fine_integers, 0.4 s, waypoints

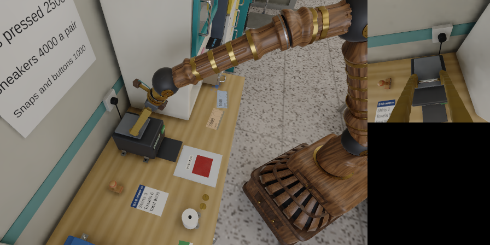R 914 -518 172, 33 -33 -88, -70 -71 0, 79. Camera 1006 84 936, -28 -53 -80, -88 47 0
91394,-51845,17191,26635,-10975,6635,7935

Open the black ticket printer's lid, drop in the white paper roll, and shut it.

92453,-52797,20559,26857,-11191,6028,7381
